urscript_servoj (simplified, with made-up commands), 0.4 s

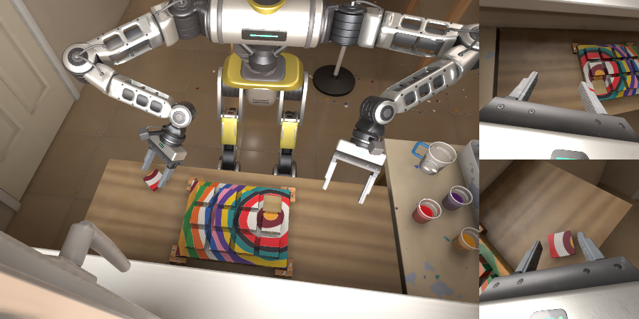R joints 81 58 -108 132 -148 96 122, 402 -292 840, 50 -44 -75, -66 -75 0, 70. L joints 108 73 -117 131 -129 46 56, 460 224 934, 67 -24 -70, -34 -94 0, 80. Torso joints 361. Base. Camera 842 13 1643, -54 -6 -84, -10 100 -2
right: servoj([1.4100, 1.0182, -1.8896, 2.3005, -2.5787, 1.6730, 2.1258])
right: rq_move(93)
left: servoj([1.8782, 1.2755, -2.0450, 2.2912, -2.2581, 0.8098, 0.9687])
left: rq_move(70)
set_torso([0.361])
set_base([0.000, 0.000, 0.0000])

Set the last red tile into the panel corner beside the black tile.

right: servoj([1.3737, 1.0072, -1.9059, 2.2677, -2.6188, 1.6446, 2.1392])
